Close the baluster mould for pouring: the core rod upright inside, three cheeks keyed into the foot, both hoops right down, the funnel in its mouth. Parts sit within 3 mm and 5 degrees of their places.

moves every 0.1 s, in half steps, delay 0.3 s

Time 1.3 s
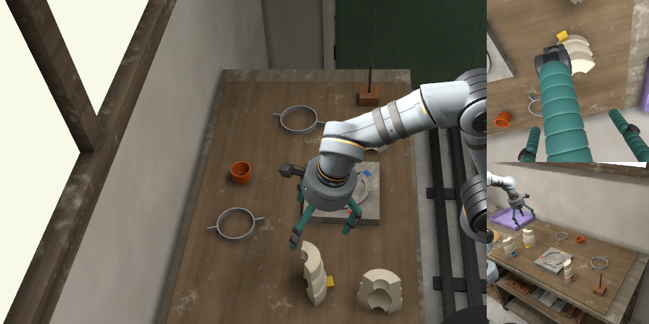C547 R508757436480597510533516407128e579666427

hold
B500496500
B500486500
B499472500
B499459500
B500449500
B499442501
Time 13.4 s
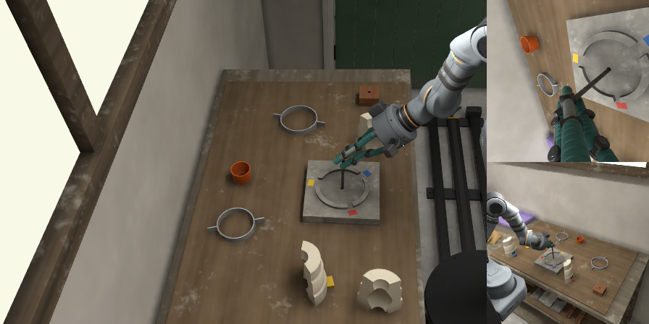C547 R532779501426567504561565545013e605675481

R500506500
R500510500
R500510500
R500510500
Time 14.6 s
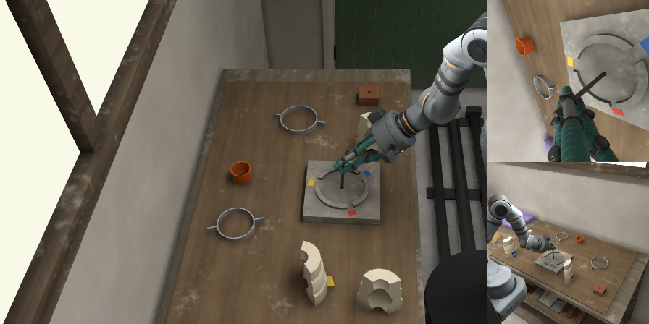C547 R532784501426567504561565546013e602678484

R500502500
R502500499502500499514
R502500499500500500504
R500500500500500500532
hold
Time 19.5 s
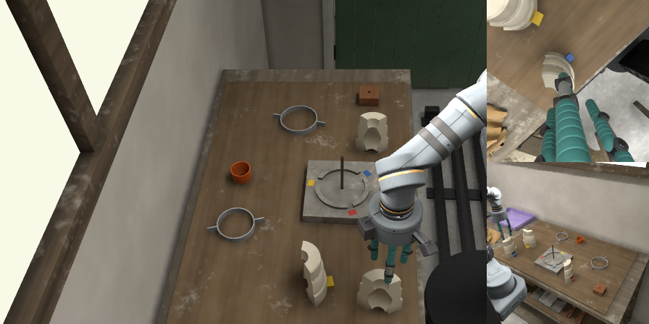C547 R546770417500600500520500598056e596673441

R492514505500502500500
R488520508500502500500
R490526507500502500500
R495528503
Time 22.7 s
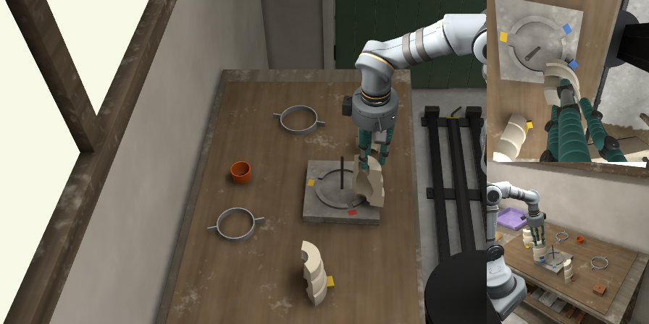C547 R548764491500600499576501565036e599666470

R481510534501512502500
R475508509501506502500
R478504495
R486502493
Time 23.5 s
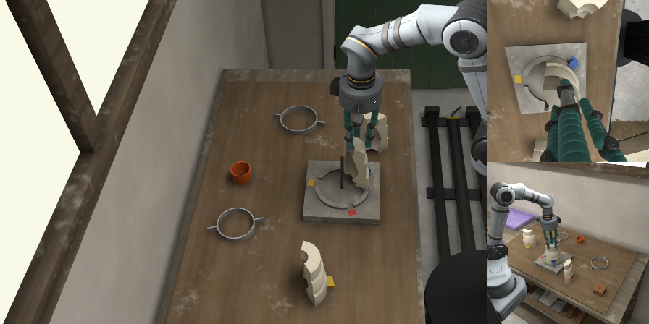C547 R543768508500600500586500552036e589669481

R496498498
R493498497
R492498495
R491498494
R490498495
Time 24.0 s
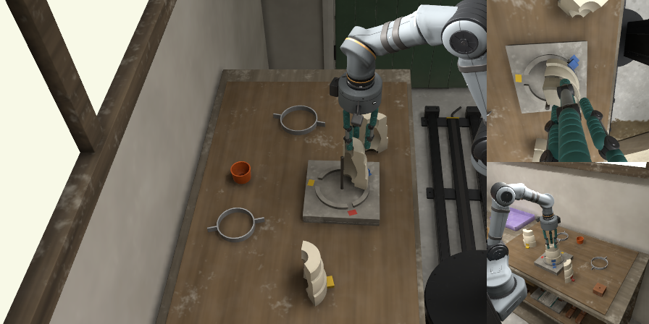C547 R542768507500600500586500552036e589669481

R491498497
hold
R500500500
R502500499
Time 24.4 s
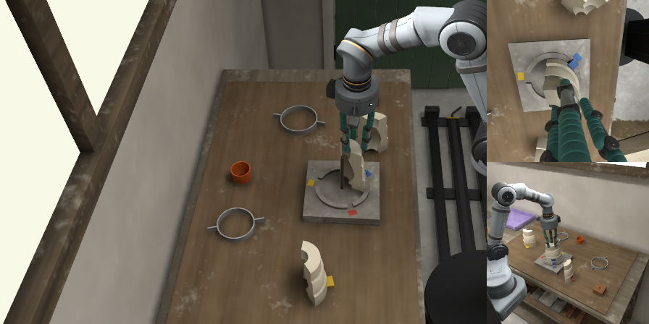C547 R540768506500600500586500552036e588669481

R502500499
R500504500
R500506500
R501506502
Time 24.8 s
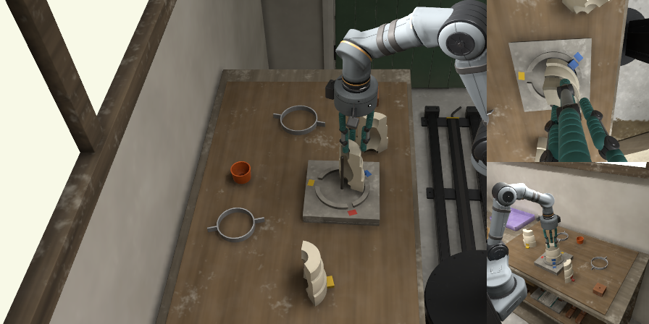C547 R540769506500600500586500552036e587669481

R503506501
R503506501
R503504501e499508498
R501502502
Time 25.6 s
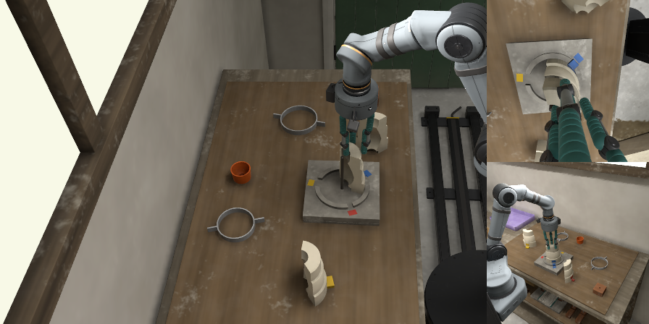C547 R540772506500600500586500552036e587671481

R500498500500502500508
hold
R500500500
hold
R500494500
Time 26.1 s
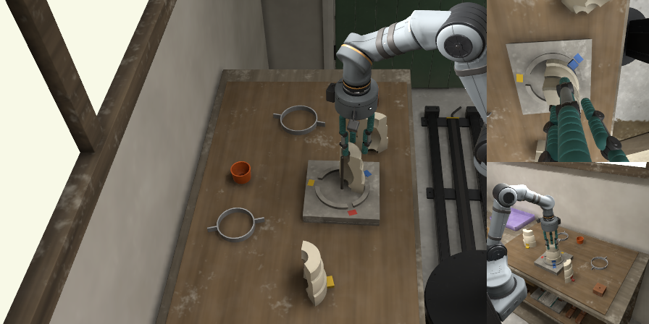C547 R540772507500600500586500551044e587671481

R500486500
R501474502500498500500
R504466507500494500512
R512464518500486500500
R521470536500478500500
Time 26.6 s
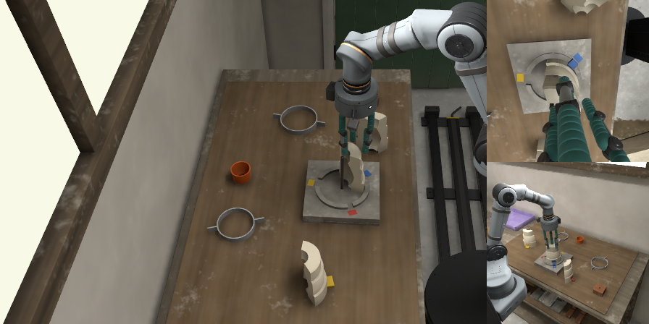C547 R540770507500600500586500551044e587670481

R530482557500466500500
R538492573501454497500
R544500581501448497500
R545504583500448500500
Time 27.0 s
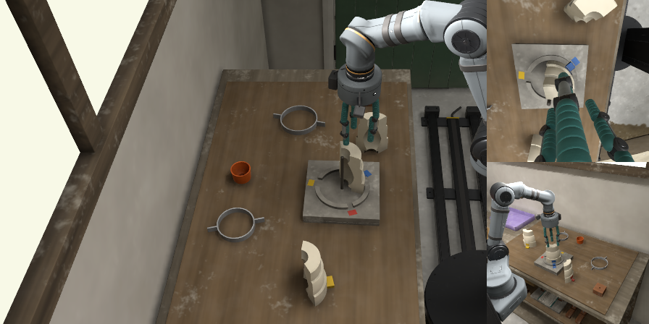C547 R543763511499600500580501559056e591668482

R544512581500448500500
R540520576502450499500
R533528562502458499500
R525530546502468499500
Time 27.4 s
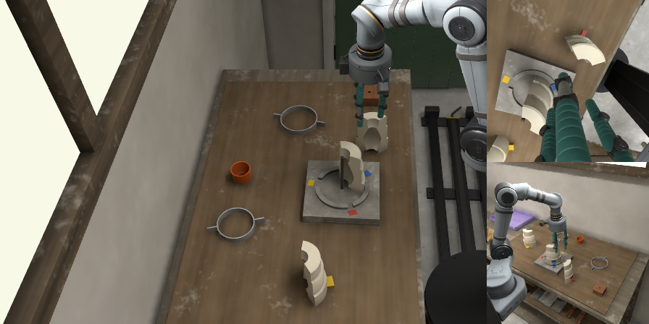C547 R552762528499600499553501585056e592667490

R516524528502480499500
R508516512
R502508503502498499500
hold
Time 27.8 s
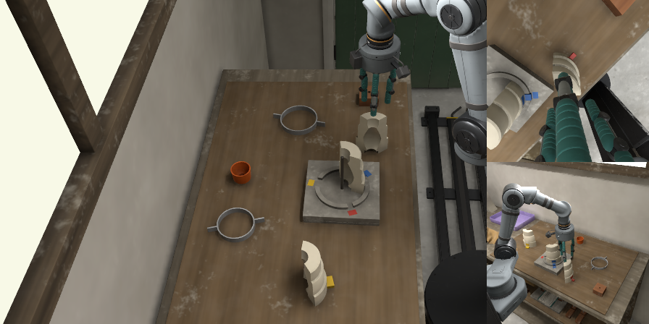C547 R559768541499600499524501597056e591668499

hold
hold
R496508501500498500500
R492518503500496500500
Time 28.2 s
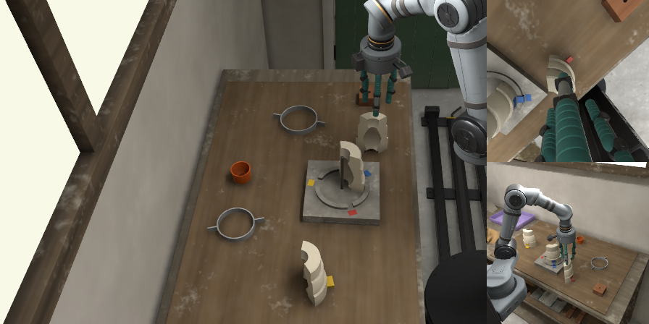C547 R560770543500600500520500598056e591669500

R492530503
R496534501500498500500
R497528499
R499520498501500502460
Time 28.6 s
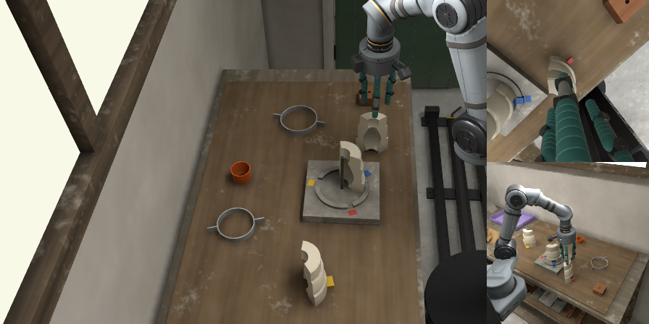C547 R559772543500600500519500598056e590669501

R500514500501500502460
R500508500500500500460
R500502500500500500460
R500500500500500500460
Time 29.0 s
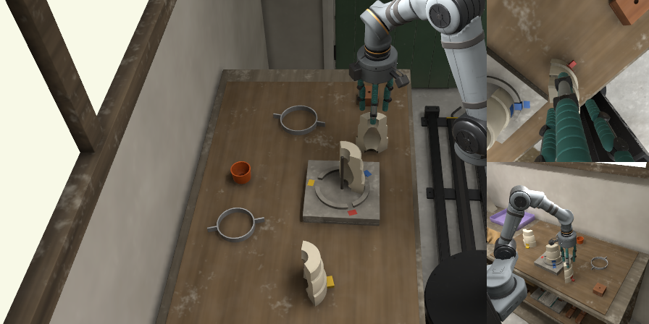C547 R558778543500600500518500598055e588671504

hold
hold
hold
hold
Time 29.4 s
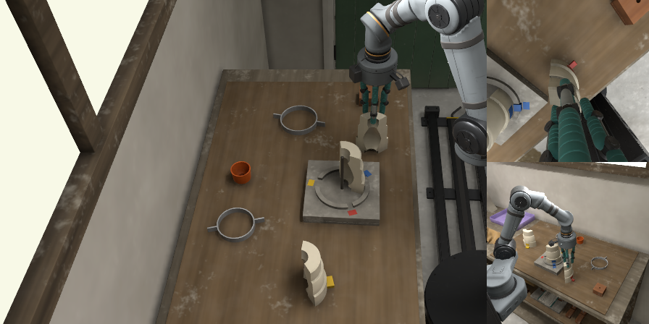C547 R559779543500600500518500598036e587671504

R501486502
R501472502
R500446500500502500500
R501422497500504500500
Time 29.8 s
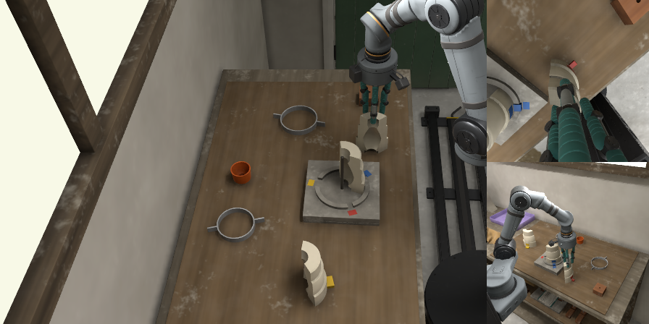C547 R559779543500600500518500598036e587671504

R499402498501514502500
R500394500501526502500
R502390499500542500500
R502390499500552500500
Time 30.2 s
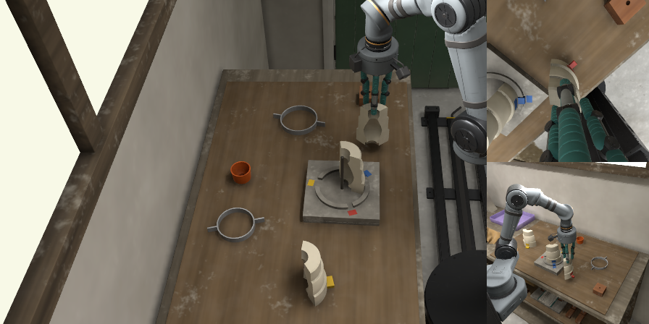C547 R559768543500600500519500598036e590668500

R499390498500558500500
R498392497499560503500
R495406484499562503500
R488422467498562501500
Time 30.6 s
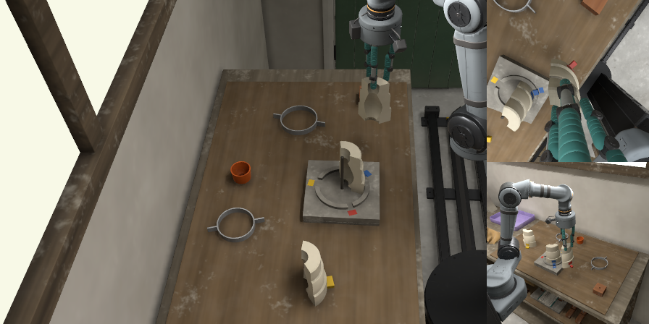C547 R559744543501600500546499589036e595666496

R479448442500562500500
R470472422500562500500
R464488404500562500500
R462496398498560501500e497502445
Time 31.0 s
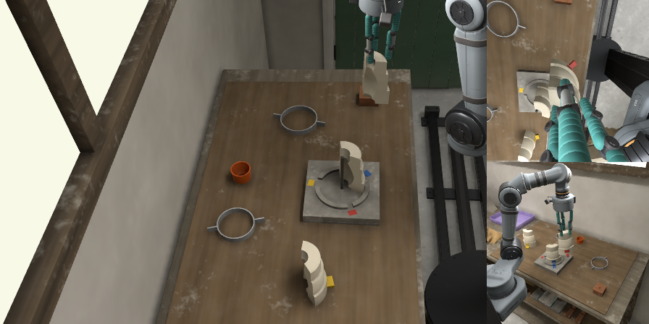C547 R558724540500600500581500559036e595665496

R463498395498560501500e497504445
R462498394498560501500
R461498396499560503500
R462500398498560501500
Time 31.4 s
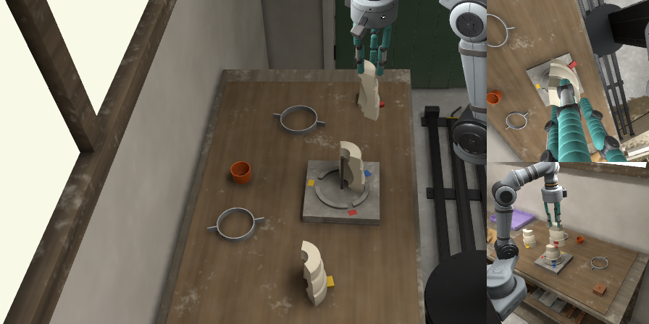C547 R550720521501600500599499516036e594665487

R465506403498560501500
R467518414500562500500
R476540437500562500500
R485562459498560501500
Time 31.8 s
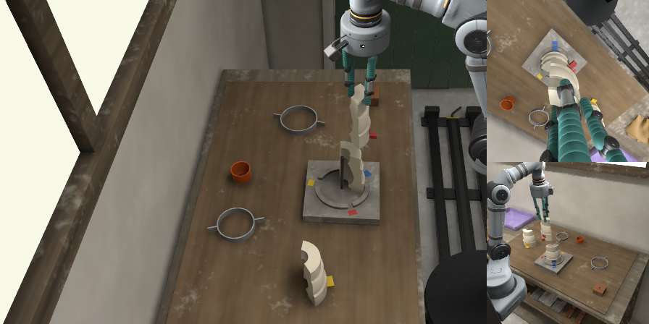C547 R542720498501600500596499471036e593666477

R493584483498562501500
R498600497500562500500
R501606504502560499500
R500604507502556499500e497530495
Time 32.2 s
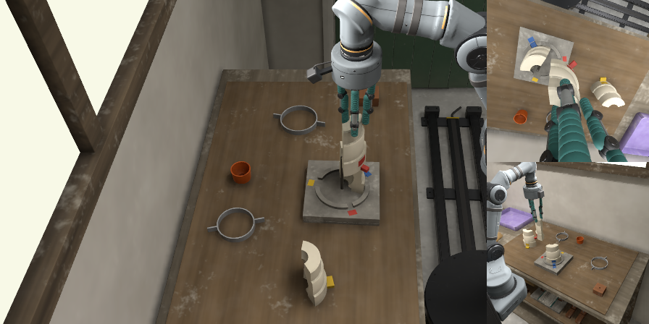C547 R536729483501600500573499431036e591669469

R498592516501544502500e491530504
R499576524501532502500
R496556531500520500500
R495540532
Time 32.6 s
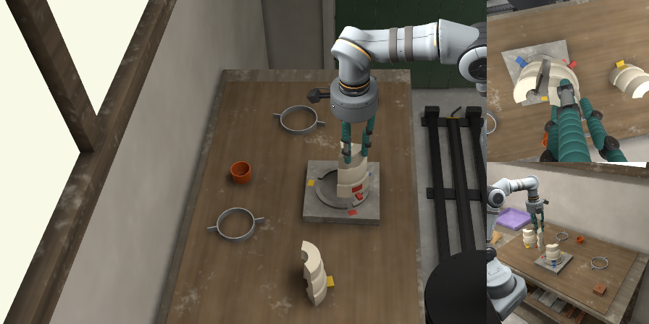C547 R536752482502600499535499406036e592674467

R495526525502502499500
R498514516
hold
R502498503
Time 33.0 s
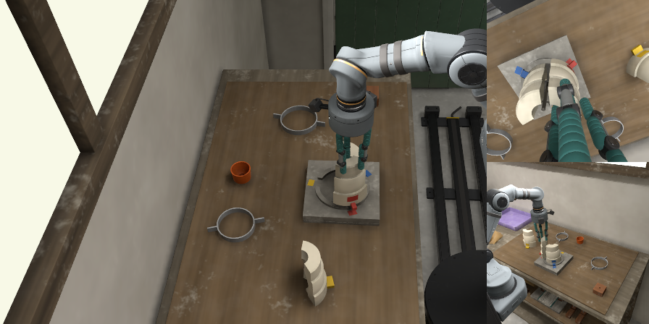C547 R535766488501600499520499402036e589678470

hold
hold
hold
R498500504
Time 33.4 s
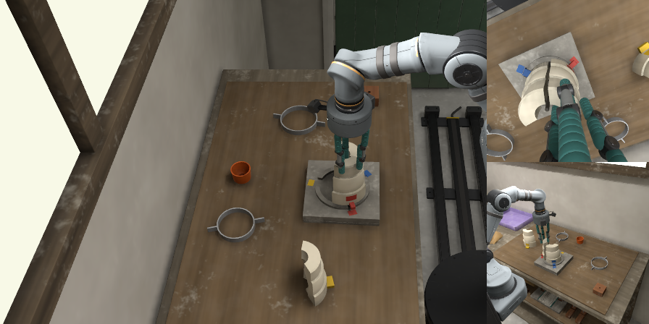C547 R535768490502600500519500402036e588679471

R498500508
R498500511
R498500511499502503500
R498500508
R500500507
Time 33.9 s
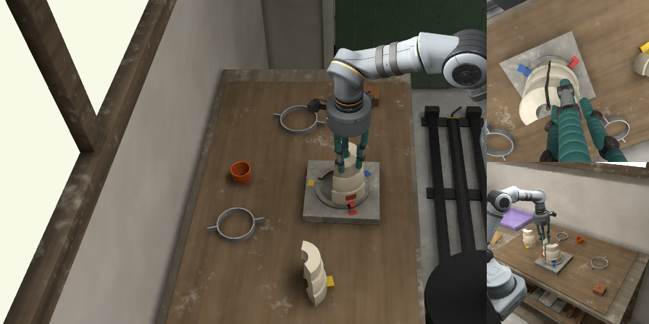C547 R534768490502600500520500402036e587679471

R499500506
hold
R501500502
R501502502
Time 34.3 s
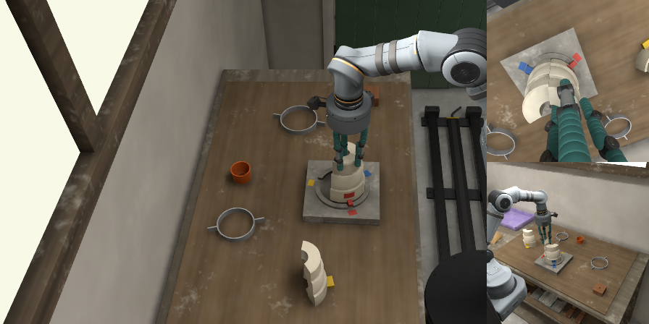C547 R534769493500600500519500402036e587679472

R501504502
R500506500
R502508499
R501512497
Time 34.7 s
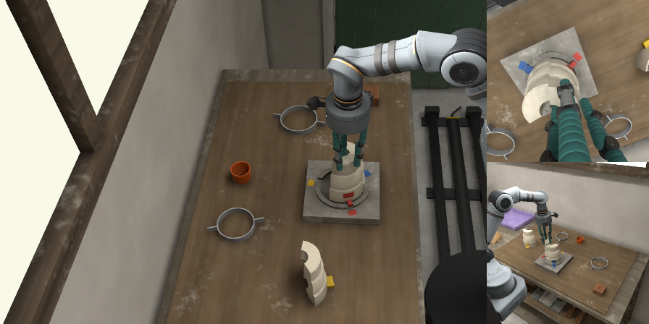C547 R534769493500600500519500402036e587679473

R501516497
R499498498
R499498498
hold
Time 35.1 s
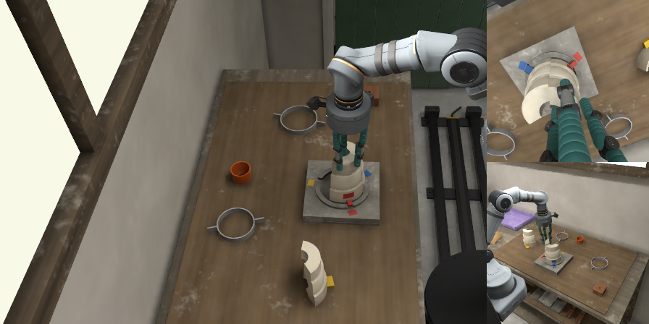C547 R534769493500600500519500402036e587679473

hold
hold
hold
hold
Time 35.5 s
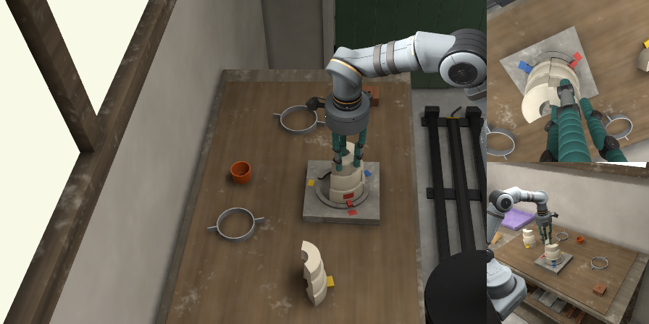C547 R533769493500600500519500402036e587679473

R503494501503500501500
hold
hold
R502502499502500499500
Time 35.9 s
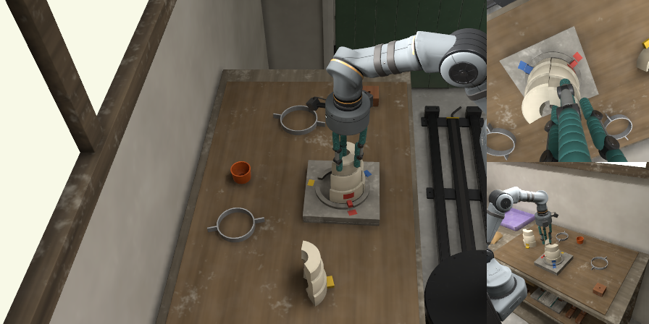C547 R534769493500600500519500402036e587679473

R500504500
R501506502
R501506502
R502508499
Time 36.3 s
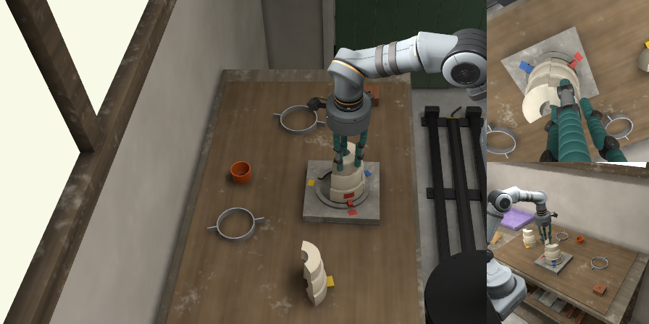C547 R534770493500600501519501402036e587679472

R502508499
R502504499
R502500499
hold
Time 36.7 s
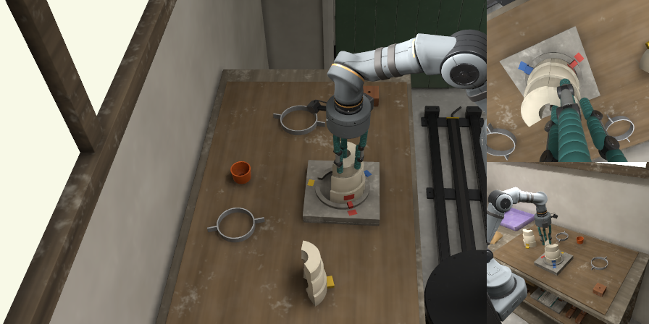C547 R534771493500600502519501402036e587680472

hold
hold
R500500500500500500515
R500500500500500500508
hold
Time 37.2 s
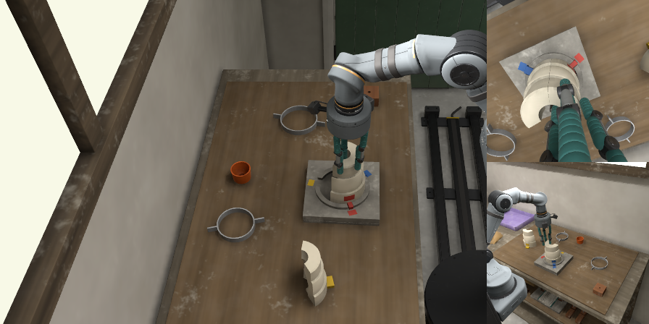C547 R534772493500600502519502402036e587680472

hold
R500498500
R500492500
R499484498
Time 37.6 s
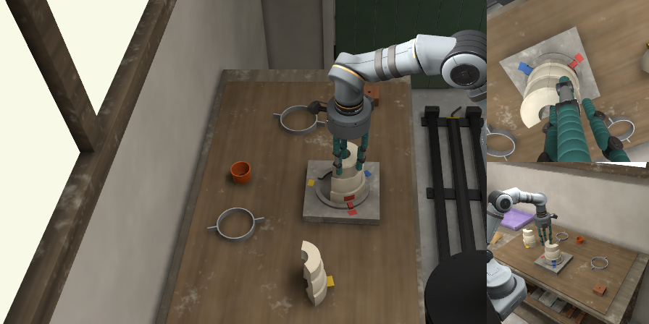C547 R534772492500600502519502402044e587680472

R499474496500496500500
R498466489500492500512
R490468473500482500500
R482476454499468498500
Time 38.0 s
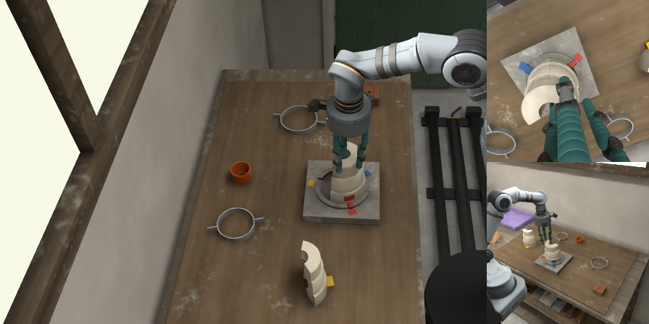C547 R534769492500600502519502402044e587679472

R476490434499454498500
R470500422499444498500
R467506414500440500500
R466508412500440500500
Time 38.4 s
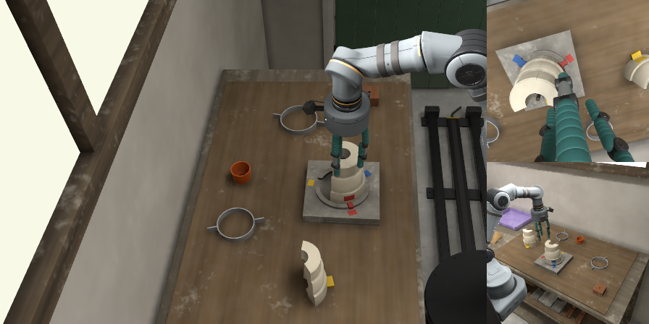C547 R531763485500600501537501407056e587677469

R466508412498440501500
R466508412498438501500
R466508415498438501500
R467508414498440501500
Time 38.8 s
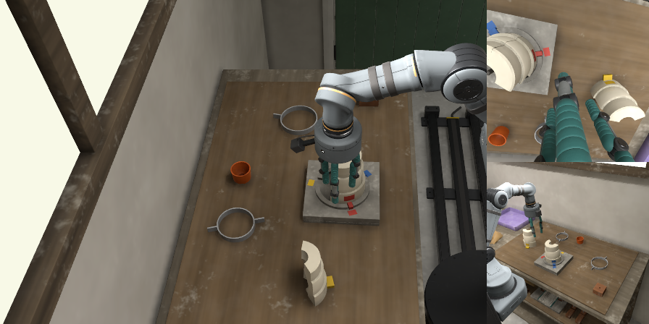C547 R524764466501600502574501433056e583679461

R466510415498440501500
R467510417498442501500e466532463
R473514429497452499500
R481516445498462501500
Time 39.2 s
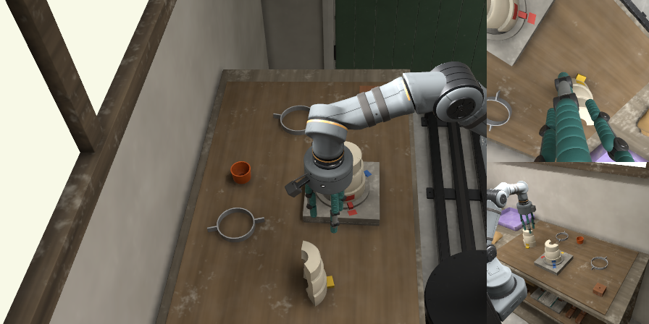C547 R517766447500600501597500474056e576683454

R488516470498478501500
R493512486498490501500
hold
hold
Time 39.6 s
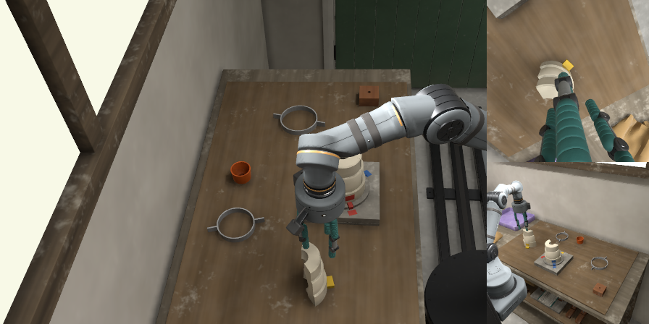C547 R512769433500600501600499508056e569689446

hold
R497504502
R492508503
R489512505
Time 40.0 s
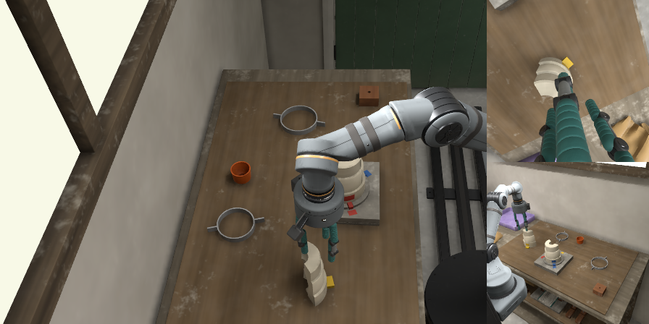C547 R511770432500600501599500510056e568690446

R488518503
R491524501
R496528501
R498524501
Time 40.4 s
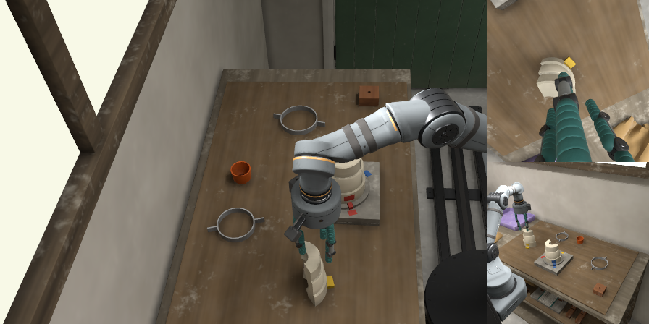C547 R510773433500600501599500510056e567691446

R500518500500500500460
R500512500500500500460
R500506500498500501460
R500502500498500501460
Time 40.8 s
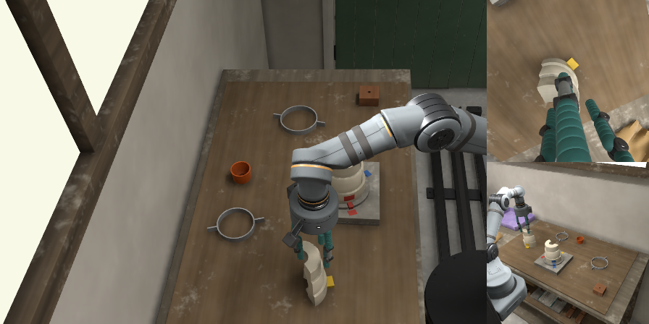C547 R509778433500600501599500510056e565694446

R500500500501500502460
hold
hold
R501494502
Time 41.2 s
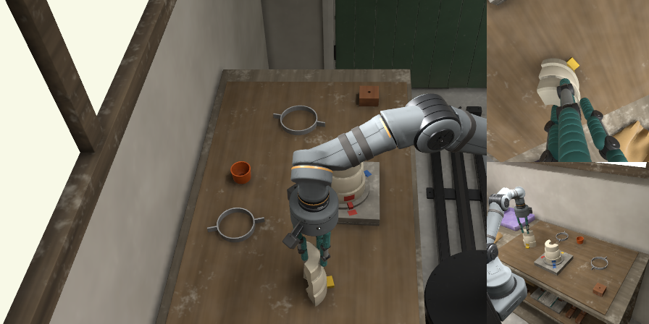C547 R509779433500600500599500510036e565694446

R499486503500496500500
R493472512500488500500
R488464522500478500500
R480456539500464500500
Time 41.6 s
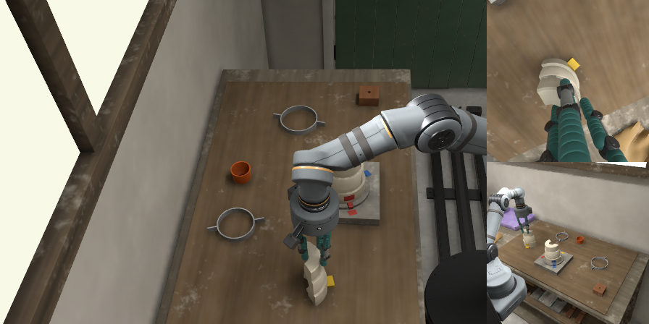C547 R509779433500600501599500511036e566694446

R471454550498450501500
R466456558498442501500
R467460562500438500500
R464460562500438500500
